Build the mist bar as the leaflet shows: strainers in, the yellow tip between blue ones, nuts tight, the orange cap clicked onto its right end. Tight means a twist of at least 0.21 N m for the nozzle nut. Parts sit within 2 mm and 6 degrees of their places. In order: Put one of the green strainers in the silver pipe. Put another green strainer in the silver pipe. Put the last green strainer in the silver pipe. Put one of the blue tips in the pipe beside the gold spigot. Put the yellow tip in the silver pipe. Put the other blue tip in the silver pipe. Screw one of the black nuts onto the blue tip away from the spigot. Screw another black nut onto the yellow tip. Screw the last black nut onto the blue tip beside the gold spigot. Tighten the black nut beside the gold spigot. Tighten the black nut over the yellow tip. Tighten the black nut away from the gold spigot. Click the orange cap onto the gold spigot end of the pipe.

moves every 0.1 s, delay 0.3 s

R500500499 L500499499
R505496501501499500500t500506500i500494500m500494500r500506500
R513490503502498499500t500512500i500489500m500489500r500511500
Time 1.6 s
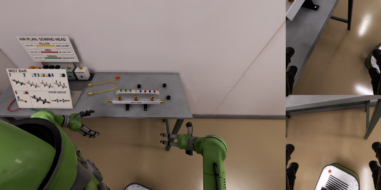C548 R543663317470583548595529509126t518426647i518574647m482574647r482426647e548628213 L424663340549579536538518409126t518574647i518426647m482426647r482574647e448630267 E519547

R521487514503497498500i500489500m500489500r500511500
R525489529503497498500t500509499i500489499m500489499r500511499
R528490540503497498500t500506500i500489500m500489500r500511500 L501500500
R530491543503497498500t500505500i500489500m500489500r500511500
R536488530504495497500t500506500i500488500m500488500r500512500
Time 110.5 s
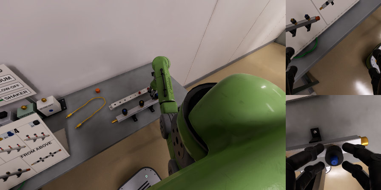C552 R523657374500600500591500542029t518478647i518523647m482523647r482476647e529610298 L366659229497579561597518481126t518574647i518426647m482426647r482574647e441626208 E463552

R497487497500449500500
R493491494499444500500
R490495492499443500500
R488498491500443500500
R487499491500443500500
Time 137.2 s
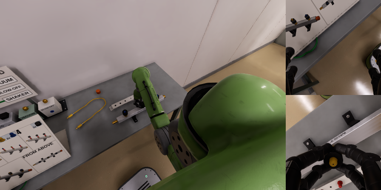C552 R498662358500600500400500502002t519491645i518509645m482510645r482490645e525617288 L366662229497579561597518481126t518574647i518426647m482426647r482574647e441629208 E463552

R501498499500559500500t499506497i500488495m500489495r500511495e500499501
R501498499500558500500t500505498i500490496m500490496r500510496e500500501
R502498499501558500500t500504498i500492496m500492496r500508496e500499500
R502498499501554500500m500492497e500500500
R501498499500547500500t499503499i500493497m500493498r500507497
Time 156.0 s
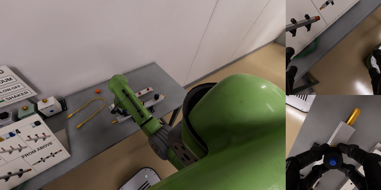C552 R472661343500600500415500553010t518487646i518513646m482511647r482489646e520616285 L366661229497579561597518481126t518574647i518426647m482426647r482574647e441627209 E463552

R500499499500559501500t500505498i500492497m500492497r500506497e500500500
R500499499500559500500i500493497r500505498e499501501
R500499499500559500500t500503499i500495498m500495498r500503499e499500501
R500499499500559500500t500502499i500496498r500502499e500499500
R500499499500555500500t500501500i500497499m500496499
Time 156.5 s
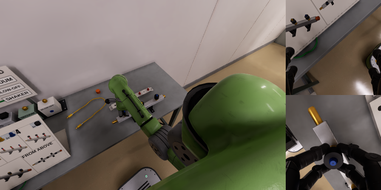C552 R472661342500600500502500600009t519488646i518513646m482511646r482490646e520616284 L366661229497579561597518481126t518574647i518426647m482426647r482574647e441627208 E463552

R500499499500535500500
R501498499501514500500
hold
Rt500501500i500497499m500497499r500501500
R500499500500500500500i500498499m500498499
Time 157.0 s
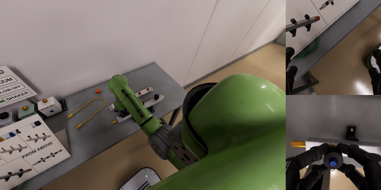C552 R472661343500600500581500559010t519487646i518513646m482511646r482489646e520615285 L366661230497579561596518481126t518574647i518426647m482426647r482574647e441627209 E463552

Rt499500500m500499499r500499500
Rt499500500i500499500r500500499
Rt500500499i500499500m500499500
Rt500499500i500501500m500501500r500499500
Rt501498500i500502500r500498500
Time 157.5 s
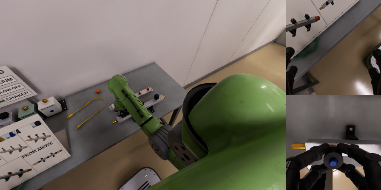C552 R472661343500600500582500557010t519487646i518513646m482511646r482489646e520615285 L366661230497579561597518481126t518574647i518426647m482426647r482574647e441627209 E463552

Rt500497500i500503500m500502500r500497500
Rt500497500i500503500m500503500r500497500
Ri500504500m500504500r500496500
Ri500502500
Rt500499500i500500499m500503500
R502500499i500499500m500501500
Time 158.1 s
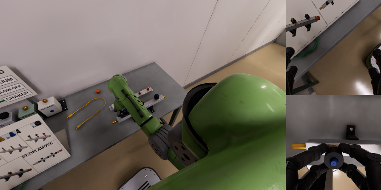C552 R472661343500600500582500557017t519484646i518517646m482514647r482486646e520615285 L366662230497579561597518481126t518574647i518426647m482426647r482574647e441627209 E463552

R502500499500488500500e500506501 Le500499500
R502499499500466500500m500502500r500499500
R501499499500448500500t500499500i500501500r500498501
R500499500500442500500
R501500500500441500500i500501500
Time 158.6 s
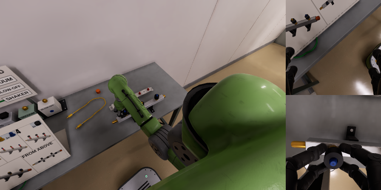C552 R472661343500600500575500566019t519483646i518518646m482517647r482484646e520615285 L366661230497579561597518481126t518574647i518426647m482426647r482574647e441626209 E463552

R501500499499441500500e499503501
R501499499500441500500e500498501 Le499503500
R501500499500441500500
R502500499500442500500e500501501
R501499500500442500500
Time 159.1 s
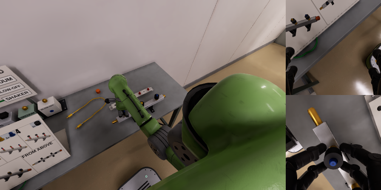C552 R472661343500600500483500598021t519482646i518518646m482519647r482482647e520619285 L366661230497579561597518481126t518574647i518426647m482426647r482574647e441626209 E463552

R501500500500441500500e500500501
R501500500500441500500
R501499500500441500500e500499500
R501500499500441500500e500499500
R502499499500441500500e500499499
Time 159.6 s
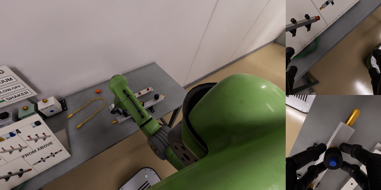C552 R472661343500600500406500535021t519482646i518518646m482519647r482482647e520620285 L366662230497579561597518481126t518574647i518426647m482426647r482574647e441627209 E463552

R502500499501441500500e500501500
R501499500501441500500e500500500
R500499500500441500500e499499500
R501499500500442500500e499500501
R501500500500441500500e500501500
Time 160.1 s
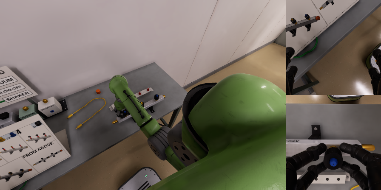C552 R472662342500600500423500437021t519482646i518518646m482519647r482482647e520620285 L366662230497579561597518481126t518574647i518426647m482426647r482574647e441628209 E463552

R501500499501441500500e500501500
R501499499501441500500e500500499
R502499499500441500500e500500500
R501499500500441500500e499500501
R501500500500441500500e500501500
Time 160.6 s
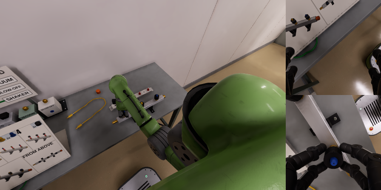C552 R472662343500600500515500401021t519482646i518518646m482519647r482482647e520620286 L366662230497579561597518481126t518574647i518426647m482426647r482574647e441627209 E463552

R501500499500441500500
R501499499500454500500
R501499499501476500500
hold
hold
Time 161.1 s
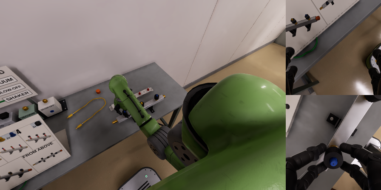C552 R472662343500600500593500463021t519482646i518518646m482519647r482482647e519621286 L366662230497579561597518481126t518574647i518426647m482426647r482574647e441627209 E463552

hold
Rt500504500i500496500m500495500r500505500
hold
Rm500495500
Ri500497499m500496499r500504499
Rt500508497i500488496m500488495r500512495
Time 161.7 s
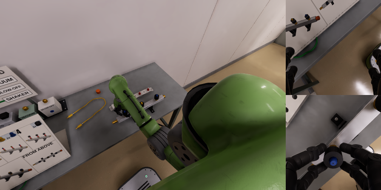C552 R472662342500600501597500474020t519482646i518518646m482518647r482482647e519622286 L366662230497579561597518481126t518574647i518426647m482426647r482574647e441627209 E463552

hold
R501500500500512500500
R501499500500535500500m500492497r500509496
R501499500500552501500t499505498i500491496
R501499500500558501500t499506498i500490496m500491496r500510496
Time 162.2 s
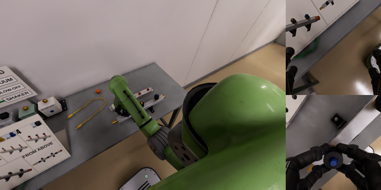C552 R472662342500600500596500473008t519488645i518512645m482510645r482490645e519622286 L366662230497579561597518481126t518574647i518426647m482426647r482574647e441627209 E463552

R501499500500559500500t499507498i500489496
R501499500500559500500m500490496r500510496e501493499
R501499499500559500500t500506498i500491497m500491497r500509497e500498500
R501499499500558501500t500504498i500493497m500494498r500506498e500501500
R501499499500559501500t500503499i500495499m500496499r500504499e500500500
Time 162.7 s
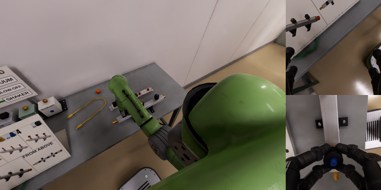C552 R472662343500600500536500407006t519489645i518511645m482509645r482491645e520617285 L366662230497579561597518481126t518574647i518426647m482426647r482574647e441627209 E463552

R502499499500559500500t500501499i500497499m500498499r500503499e500500500
R502499499500559500500t499501500i500499500m500499500r500502500e499500501
R501499499500559500500t499500500i500500499m500500499r500501500e499500501
R501499499500559501500m500501500r500500499e500500501
R502499499500559501500i500501500r500500499e500500501
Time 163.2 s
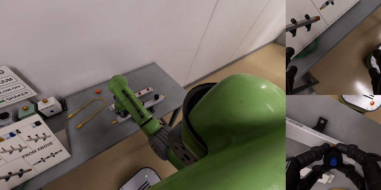C552 R472661342500600500438500421008t519488646i518511646m482510645r482490646e520617285 L366662229497579561597518481126t518574647i518426647m482426647r482574647e441627209 E463552

R502499499500559501500t500500499e500499500
R501499499499559500500t500501500i500499500m500498500r500501500e500499501
R501499499500559500500t500502499i500496499m500496499r500503499e499499501
R501499499500559500500t500505498i500493497m500492497r500506497e500500500
R501499499500559501500i500494498m500494498r500506498e500500500
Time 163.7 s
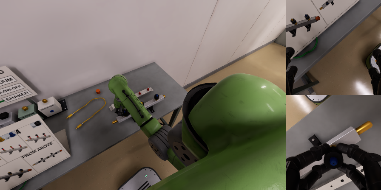C552 R472661342500600500401500514010t518487646i518513646m482512646r482490646e520617284 L366662229497579561597518481126t518574647i518426647m482426647r482574647e441627208 E463552

R500499499500559501500t500503499i500495498m500495498r500504498e500500500
R500499499500559500500i500496499r500504499e500500500
R500499499500559500500t500502500m500496499e499501501
R500499499500559500500i500497499r500503499
R501499499500559500500t500501500m500497499e501498499
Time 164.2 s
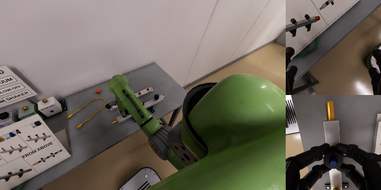C552 R472662343500600500462500592008t519488645i518512646m482510646r482490645e520617285 L366662229497579561597518481126t518574647i518426647m482426647r482574647e441627209 E463552

R501499499500559501500i500499499m500498499r500501499e500502500 Le500500500
R501499499501559500500i500499500m500499499
R500499499500546500500t499500500r499500500e500496499 Le500498500
R501499499500524500500i499500500m500499500
R501499500t500499500m500499500r500499501
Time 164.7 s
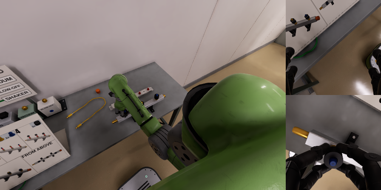C552 R472661343500600500561500580009t519488646i518512646m482511646r482490646e520616285 L366661230497579561597518481126t518574647i518426647m482426647r482574647e441627209 E463552

hold
Rm499500500
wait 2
Rt500499500i500501500m500501500r500499500
Rt500498500i500502500m500502500r500498500
Rt500497500i500503500m500503500r500497500
Rt500497500i500504500m500504500r500496500
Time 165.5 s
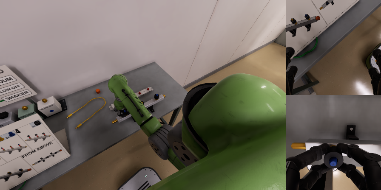C552 R472661343500600500582500557011t519486646i518513646m482512646r482489646e520614285 L366661230497579561597518481126t518574647i518426647m482426647r482574647e441626209 E463552

Rt500497500i500505500m500505500r500495500
Rm500503500
Ri500501500m500502500
Rr500498500
R501499499500488500500m500501500
R501499499500466500500
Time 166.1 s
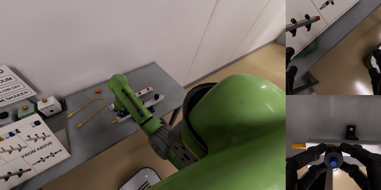C552 R472660343500600500582500557020t519482646i518519646m482517646r482484646e520614285 L366661230497579561597518481126t518574647i518426647m482426647r482574647e441626209 E463552

R501499499500449500500
R501500500500442500500
R501500500500441500500t500499500
R501500499500441500500
R501499499500441500500i500501500e500502500
